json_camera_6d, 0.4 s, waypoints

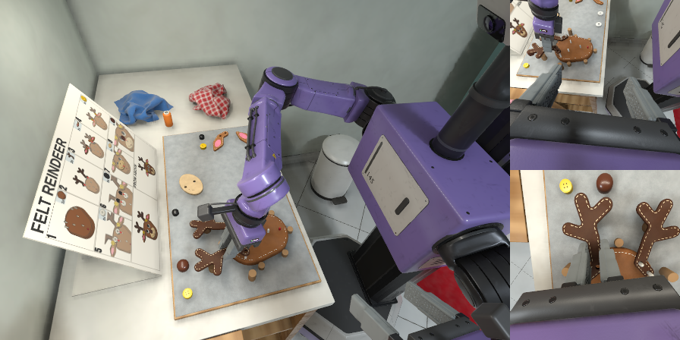R -61 177 616, -36 71 60, -44 -70 57, 18. L 196 193 405, -34 -24 91, 94 -4 34, 94. Base. Camera 661, 6 -65 -76
{"right": {"position": [-0.061, 0.177, 0.616], "rotation": [-0.823, 0.058, -0.565, -0.438, -0.698, 0.566], "gripper": 0.018}, "left": {"position": [0.196, 0.193, 0.405], "rotation": [0.047, -0.970, -0.239, 0.940, -0.038, 0.339], "gripper": 0.094}, "base": [0.000, 0.000, 0.000]}

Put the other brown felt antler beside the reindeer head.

{"right": {"position": [-0.061, 0.180, 0.619], "rotation": [-0.821, 0.062, -0.567, -0.442, -0.697, 0.564], "gripper": 0.000}, "left": {"position": [0.196, 0.193, 0.406], "rotation": [0.047, -0.970, -0.239, 0.940, -0.038, 0.339], "gripper": 0.094}, "base": [0.000, 0.000, 0.000]}
